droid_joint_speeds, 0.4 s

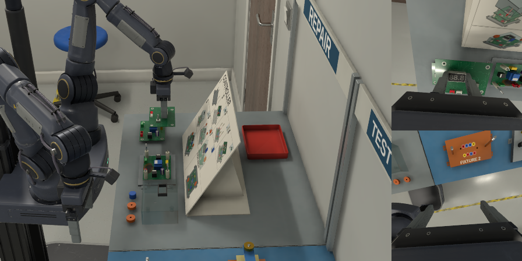R joints 30 -8 -13 96 -17 78 -41, 251 -497 1066, 0 0 -100, 0 -100 0, 110. L joints -40 13 -33 118 -15 55 23, 362 191 955, 0 -1 -100, 11 -99 1, 39. Torso joints 481. Base. Camera 596 -1493 2002, -6 83 -55, 100 7 0

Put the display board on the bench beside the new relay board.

[0.00, 0.00, 0.00, 0.00, 0.00, 0.00, 0.00, 0.00, 0.54, 0.04, -0.17, -0.12, 0.05, -0.14, -0.71, 0.74, 0.000, 0.000, 0.000, 0.000]
